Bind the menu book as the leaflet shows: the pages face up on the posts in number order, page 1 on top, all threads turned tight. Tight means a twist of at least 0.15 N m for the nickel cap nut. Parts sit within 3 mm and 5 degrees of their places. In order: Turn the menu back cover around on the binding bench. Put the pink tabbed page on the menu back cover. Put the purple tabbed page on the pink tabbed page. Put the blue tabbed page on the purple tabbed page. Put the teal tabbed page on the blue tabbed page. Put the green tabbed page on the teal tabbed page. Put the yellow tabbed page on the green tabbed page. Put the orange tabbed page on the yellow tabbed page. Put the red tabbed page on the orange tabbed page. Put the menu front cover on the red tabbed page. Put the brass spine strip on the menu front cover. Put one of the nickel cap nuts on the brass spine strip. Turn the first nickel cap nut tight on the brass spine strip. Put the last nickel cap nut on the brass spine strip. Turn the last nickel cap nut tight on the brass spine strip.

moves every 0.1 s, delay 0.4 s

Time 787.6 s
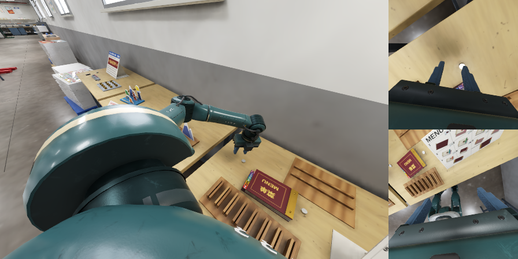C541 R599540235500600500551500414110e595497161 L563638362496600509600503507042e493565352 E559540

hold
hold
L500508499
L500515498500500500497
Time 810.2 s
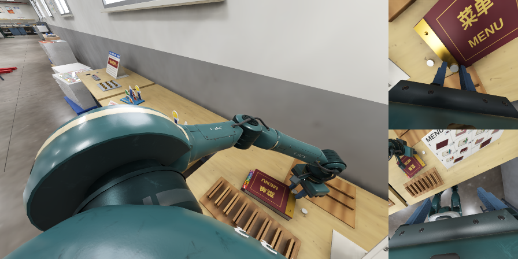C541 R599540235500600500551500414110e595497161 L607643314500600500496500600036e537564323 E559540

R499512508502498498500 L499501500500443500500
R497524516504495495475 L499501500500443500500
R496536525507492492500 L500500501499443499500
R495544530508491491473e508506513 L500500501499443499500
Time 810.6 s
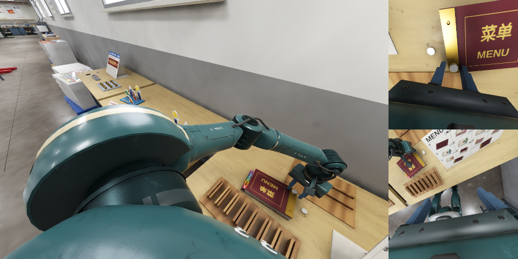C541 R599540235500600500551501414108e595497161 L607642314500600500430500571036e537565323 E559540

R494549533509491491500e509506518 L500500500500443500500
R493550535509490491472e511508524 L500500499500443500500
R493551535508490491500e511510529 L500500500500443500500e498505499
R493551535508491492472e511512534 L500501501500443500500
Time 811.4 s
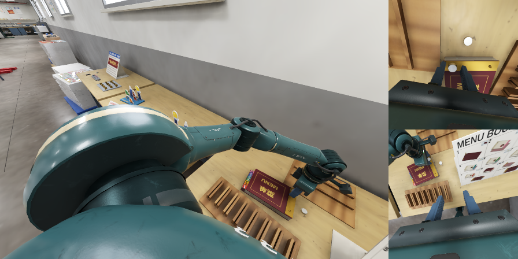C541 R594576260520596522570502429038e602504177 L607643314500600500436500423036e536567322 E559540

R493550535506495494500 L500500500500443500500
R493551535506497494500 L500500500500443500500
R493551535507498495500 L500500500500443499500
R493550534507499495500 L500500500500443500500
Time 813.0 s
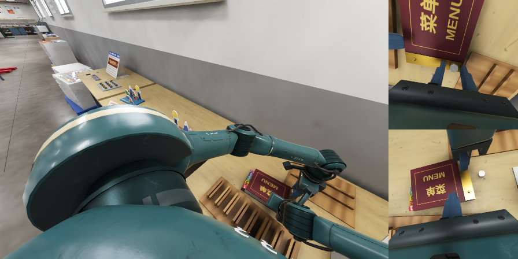C541 R585637301538580547578500437000e599549225 L607643314500600500547500588036e534572322 E559540

hold
R500504500 L500500501500501500494
R500508500 L501500502500501500464
R500510500
R501510500 L500500500500504500500
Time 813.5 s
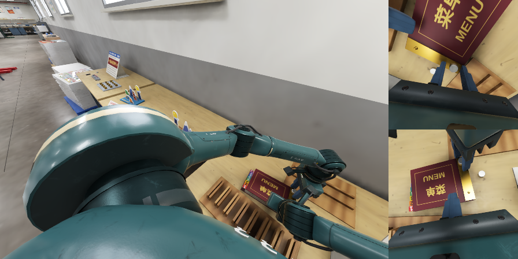C541 R585637301538580547578500437000e599549225 L607643314500600500537500593036e534572321 E559540

R500508500 L500500500500523500500
R500505500 L500500500500544500500
R500503500 L500500500501555500500
R500503500 L500500499501557500500
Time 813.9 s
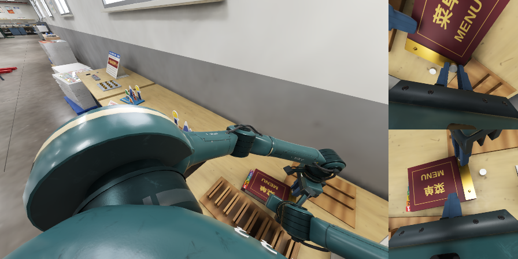C541 R586641301538580547578500437000e599552225 L607643314500600500539500592020e535572321 E559540

L500500499501557500500
L500500499500557500500
L499500499500557500500
L499500499500558501500
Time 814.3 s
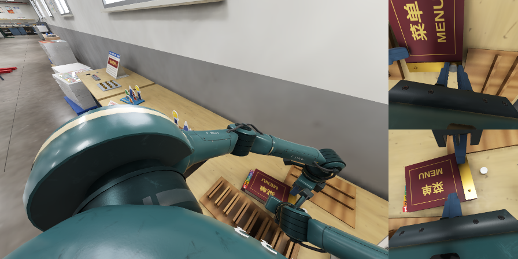C541 R586643301538580547578500437000e598553225 L607643315500600500590500543020e535570322 E559540

L499500499500558501500
L499500499500557501500
L499500499501557501500
L499500499501557500500
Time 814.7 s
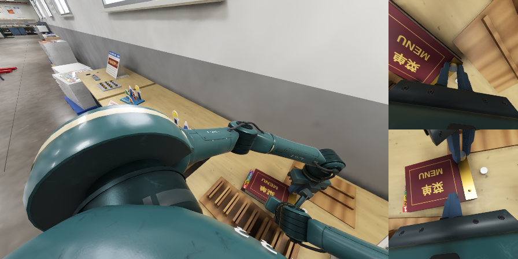C541 R586642301538580547578500437000e598553225 L607643314500600500592500461020e535569322 E559540

L499500499501557500500
L499500499501558501500
L499500499501557501500
L499500499500557501500
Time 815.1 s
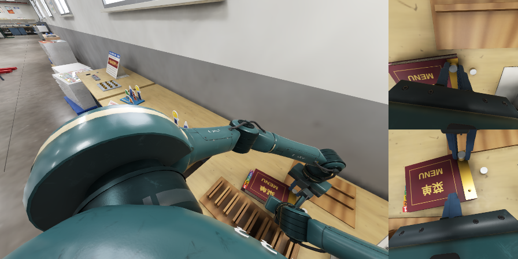C541 R586642301538580547578500437000e598553226 L607643314501600500533500406020e536568323 E559540

L499500499500558501500
L499500499501558501500
L499500499501557501500
L499500499500557501500
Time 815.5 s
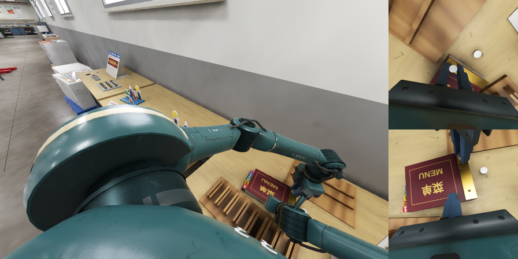C541 R586642301538580547578500437000e598553225 L607643314501600500452500412020e536567323 E559540

L499499499500557501500
L499499499500557501500
L500499499500557501500
L500499499500557501500
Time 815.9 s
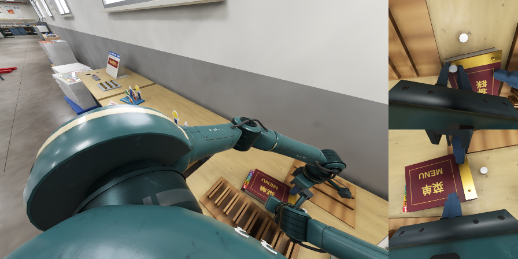C541 R586642301538580547578500437000e599553225 L607643314500600500402500478020e536566323 E559540

L500499499501557501500
L500499498501558500500
L500499498500558500500
L500499498500553501516
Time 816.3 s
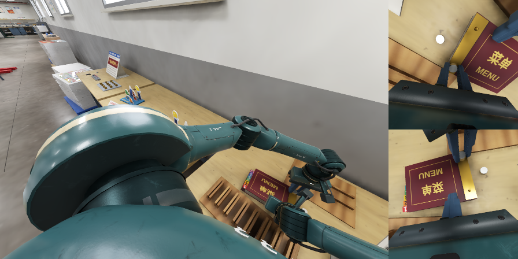C541 R586642301538580547578500437000e599553225 L607643314500600500418500558020e537565323 E559540

L500499499500533501500
L500499499500509500500
L500500501500479500500
L500500501500455500500
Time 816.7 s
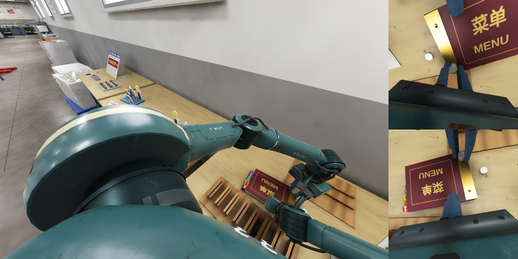C541 R585642301538580547578499437000e599553225 L607643314500600500486500599020e537564323 E559540

L501501500500444500500
L500501501500443500500
L500501501500443499500
L500500501500443499500
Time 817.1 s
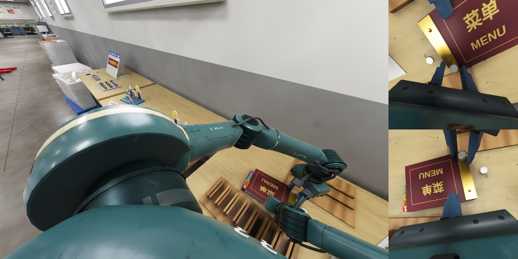C541 R586643301538580547578500437000e599553226 L607642313500600500465500594036e537564323 E559540

L500500500499443500500
L500501500499443500500
L500501500500443500500
L500501501500443500500
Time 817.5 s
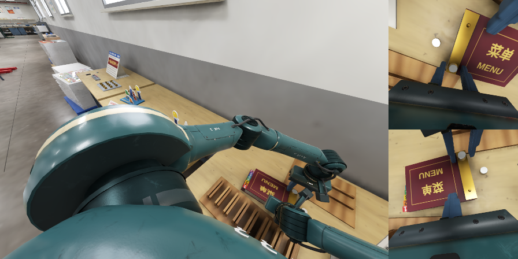C541 R586642301538580547578500437000e599553226 L607642314500600500407500537036e537565323 E559540

L500500501500443499500
L500500500500443499500
L501500500499443499500
L501500500499443500500e498506498
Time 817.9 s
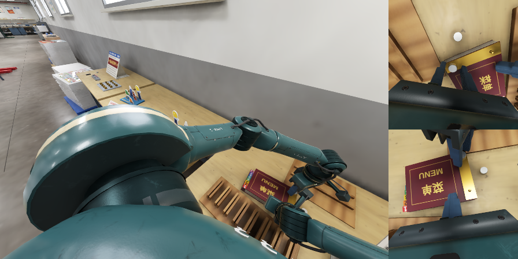C541 R586642301538580547578500437000e599553226 L607643314500600500411500455036e537566322 E559540

L500501501500443500500
L500501500500443500500
L500500501500443500500
L500500501500443500500
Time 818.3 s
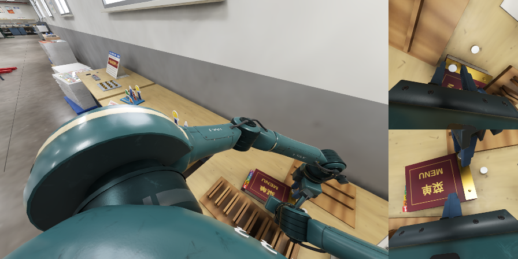C541 R586643301538580547578500437000e599553226 L607643314500600500473500404036e536567323 E559540

L500501500500443499500
L500501500500443499500
L500500501499443500500
L500500500499443500500
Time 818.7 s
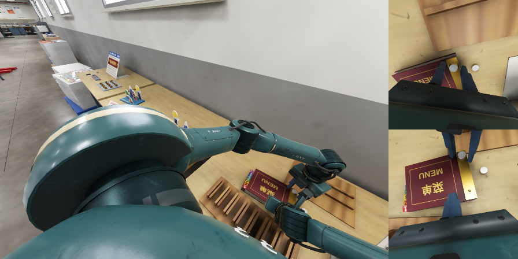C541 R586643301538580547578500437000e599553226 L607643314500600500554500416036e536568322 E559540

L500501500500443500500
L501501500500443500500
L501500501499443500500
L500500501499443500500
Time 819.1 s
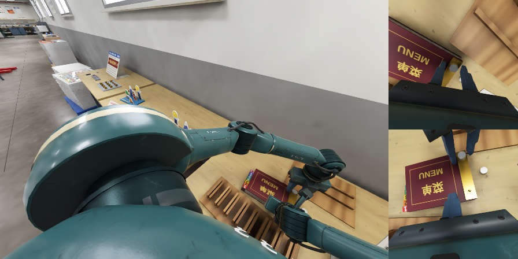C541 R586643301538580547578500437000e599553226 L607643314500600500599500484036e535570322 E559540

L500500501500443500500
L500501500500447500500
L500500500500466500500
L500500500500487500500
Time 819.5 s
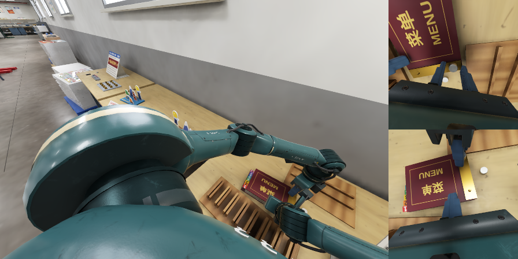C541 R586643301538580547578500437000e599553226 L607643314500600499578500563036e535571322 E559540

hold
hold
L500500500500501500464
L500500500500505500500
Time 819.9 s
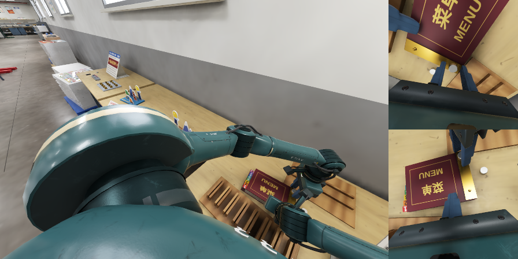C541 R586643301538580547578500437000e599553226 L607643314500600500537500593036e535572321 E559540

L500500500500524500500
L501500500500544500500
L501500500500554500500
L500500500500555500500
L500500500501556500500
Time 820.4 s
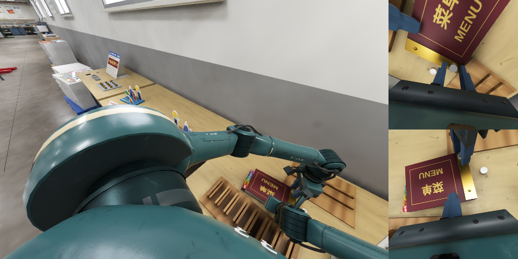C541 R586643301538580547578500437000e599553226 L607643314500600500543500590021e535572321 E559540

L500500499501557500500
L500500499500557500500
L500500499500556501500
L499500499501556501500
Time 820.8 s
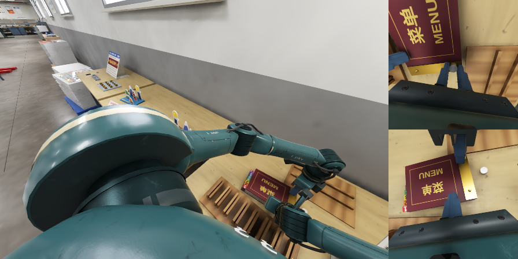C541 R585643301538580547578500437000e599553226 L607643314500600500594500534020e535570322 E559540

L499500499501557501500
L499500499500557501500
L499500499500556501500
L499500499500556501500
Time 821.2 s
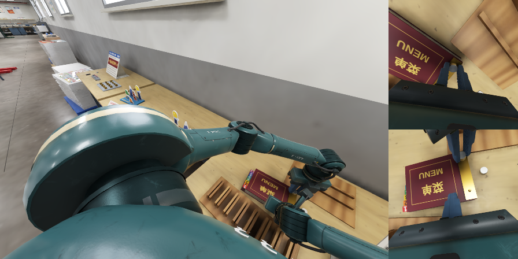C541 R585643301538580547578500437000e599553225 L607643314500600500589500454020e535569322 E559540

L499500499501557501500
L499500500501557501500
L499500500501557501500
L499500500501557500500
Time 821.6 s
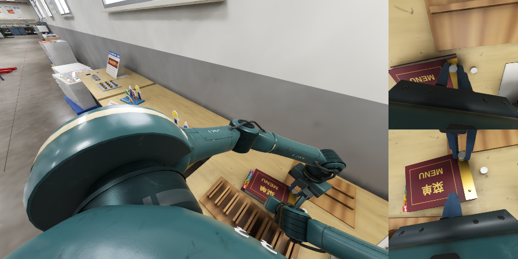C541 R585643301538580547578500437000e598553225 L607643314501600500526499403020e536568322 E559540

L499500500500557500500
L500500499500557501500
L500500499500557501500
L500500498500557500500
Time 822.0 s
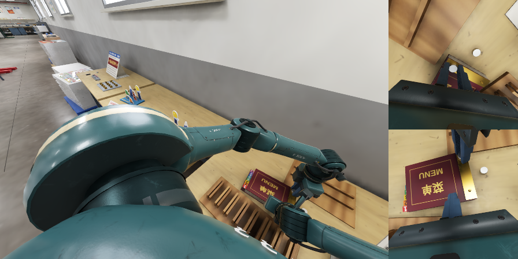C541 R586643301538580547578500437000e599553226 L607643314500600500446500416020e536566323 E559540

L500500499500554500500
L499501500500534501500
L500501500500513501500
L500501501500503500500
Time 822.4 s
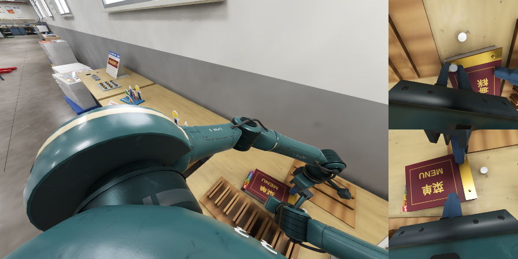C541 R585643301538580547578500437000e598553226 L607643314500600500402500482021e536566323 E559540

hold
hold
E498500
E483500
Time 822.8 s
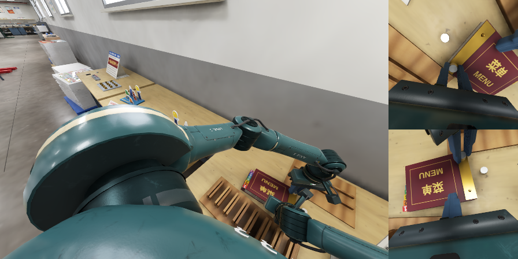C541 R586643301538580547578500437000e599553226 L607643314500600499402500522020e537565323 E559540

E456500
E421500
E389500
E367500
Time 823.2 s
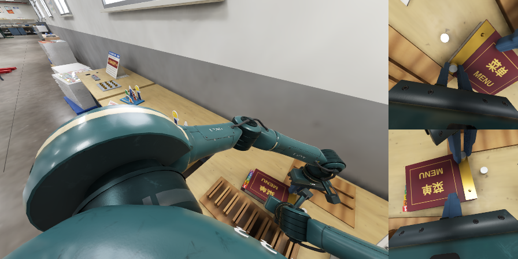C541 R584643302537580547579500438000e599553227 L606643315500600499402500521020e535565323 E558540

E359500
E365500
E385500
E417500
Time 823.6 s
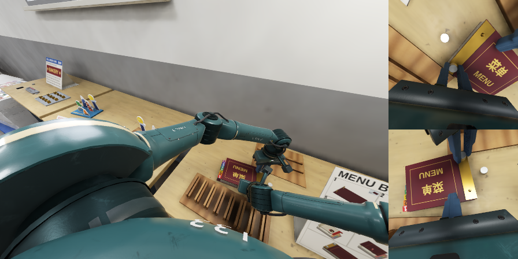C541 R549643329516580558597500474000e592553266 L564643350500600499402500481020e496565329 E535540

hold
hold
hold
hold
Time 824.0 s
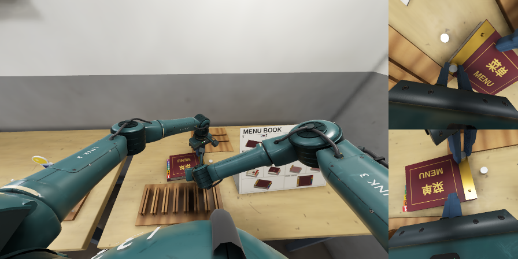C541 R493643340485580558597500526000e561553306 L495643365501600500424500435020e446565313 E505540

hold
hold
hold
L500501500500500500510
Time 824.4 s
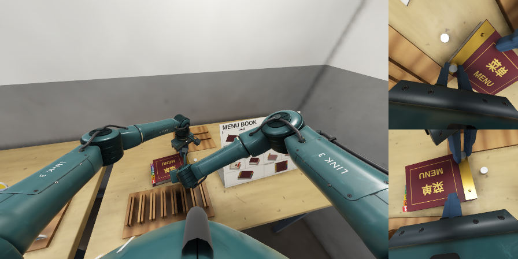C541 R485643339480580557595500533000e556553310 L486643364501600500429500429020e440565309 E501540

L500501500500500500503
L500500500500501500510
hold
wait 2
L500498500500500500504
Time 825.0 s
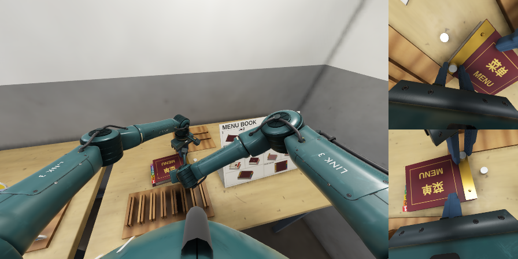C541 R485643339481580557595500533000e556553310 L485643364500600500429500430024e440565309 E501540

L500492500
R500500501 L499485500500498499496
R500495500 L496477497498496497500
R501487501499501500510e500486502 L488474494495492492483
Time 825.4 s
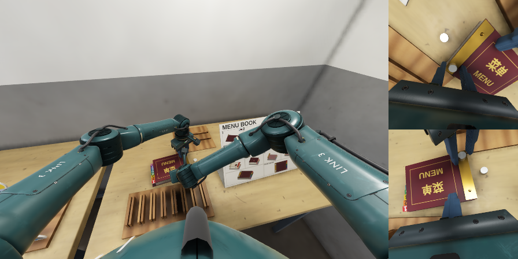C541 R485643339481580557595500533000e556553310 L485642364500600500429500430037e440565309 E501540

R504478502498502499508e502480502 L478476490490486486500
R508475506495503497521e505475502 L468483489487480482483e454504488
R515476514491505495500 L461491489485478481500
R520481521488507495528 L456502488485478480489
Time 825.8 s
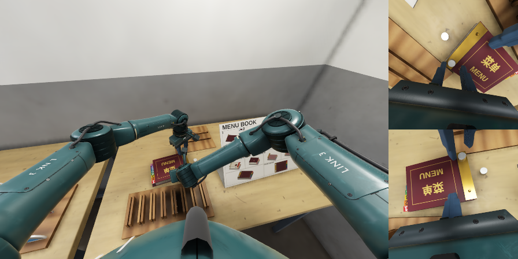C541 R485640339481580557595500532000e556550310 L483633363506600497433502426024e432561309 E501540

R523489529487507496500 L454511488488479479500
R523501534488506496516 L455519487492481481500
R520513534491507498500 L463521488496486485500
R515522529493508500500 L474517491499491489500
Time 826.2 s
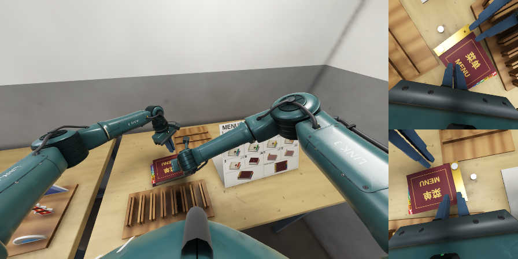C541 R491630344489587548597498525026e559540311 L468629358535592484459500409000e413565303 E501540

R510525522496508502500 L488509496500495495500
R505521515498507502500
R502511507
L500500500
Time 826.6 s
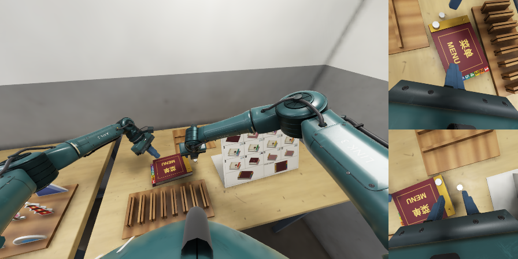C541 R500635358496593536599498515042e560544311 L452637353558580488480500402000e399572291 E501540

hold
hold
hold
hold
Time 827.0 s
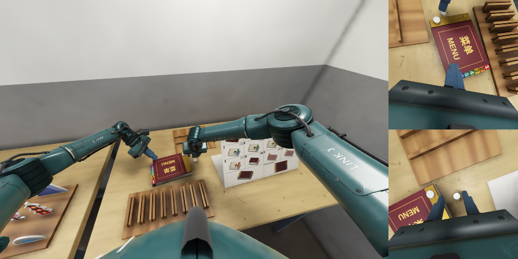C541 R501640362497594534600500509042e558549310 L451637353559580489482500402000e398573290 E501540

R502505500493500499500
R503510499485500498500
R503514498480500498500
R503516497479500498496
R502515498484500499500
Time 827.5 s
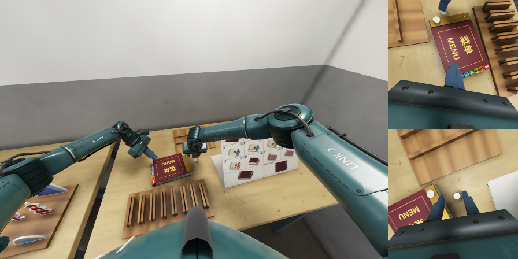C541 R501641362498595531600500509042e558550310 L451637353559580489482500402000e399573290 E501540

R501514498491500500494
R501512499496500500500
R501510500499500499464
R500505501
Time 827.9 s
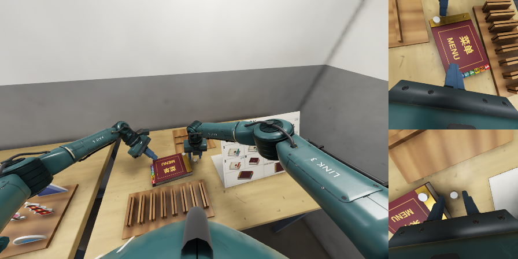C541 R503647361500600503600500509038e548561308 L451637353559580489482500402000e399573290 E501540

hold
hold
hold
hold
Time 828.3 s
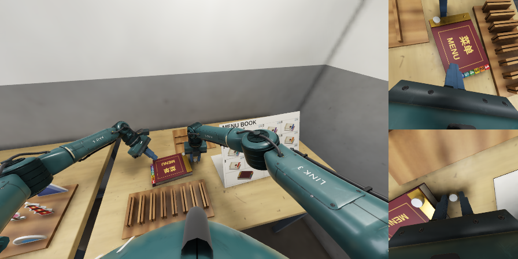C541 R503651361500600500600500509021e543565306 L451637353559580489482500402000e399573290 E501540

hold
R500493500
R500485499500498500500
R499475493500493498500
R496469485499486497500
R491467475498476497500
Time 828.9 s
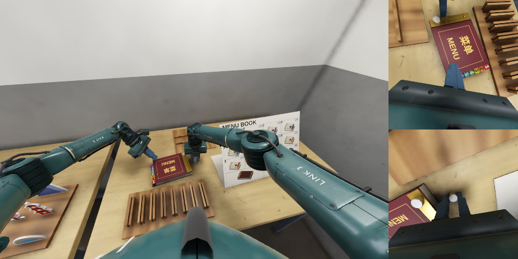C541 R503651361501600500600499509020e544564306 L451637353559580489482500402000e399573290 E501540

R485469468497470498500
R481478468498473501500
R481489474499480503500
R486499484500489503500
